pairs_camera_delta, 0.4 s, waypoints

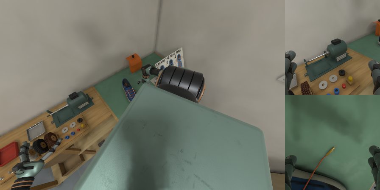R 19 -87 988, -7 55 83, 85 47 -24, 126, tips 0 -75 146, 12 74 147, -12 74 147. L -538 260 515, -20 -71 68, 97 -2 26, 126, tips 0 75 145, 12 -74 147, -12 -74 147. Base. Head -62 57. Camera 1649, 0 -54 -84

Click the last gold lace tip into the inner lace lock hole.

R: position x=-3 y=+1 z=+0 rotation rx=+2.1 ry=-18.2 rz=-28.4 grip=-24 thumb thumb_x=+0 thumb_y=+15 thumb_z=+0 index index_x=+0 index_y=-17 index_z=+0 middle middle_x=+0 middle_y=-17 middle_z=+0 | L: position x=+0 y=+0 z=+0 rotation rx=+0.1 ry=+0.0 rz=+0.0 | head pan=+0.1 tilt=+0.0
